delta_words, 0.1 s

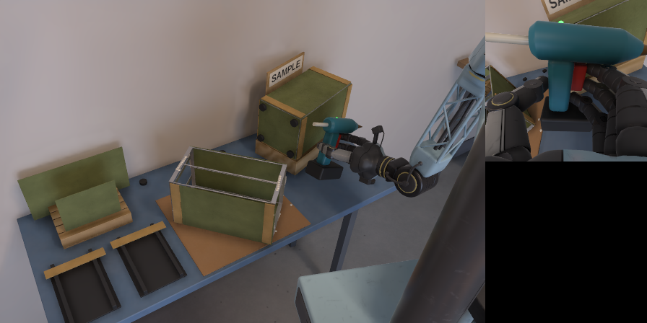R 290 819 1022, -61 25 75, 78 36 51, 54, tips 0 -39 176, 30 38 178, 0 38 178, -30 16 178. Base. Camera 986, 2 65 76, 100 -3 0

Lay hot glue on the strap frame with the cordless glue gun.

R right 2 down 19 near 5 tipaway 10 cw 8 tipright 7 close 15t500510498i500494499m500495499r500487495 B500500500
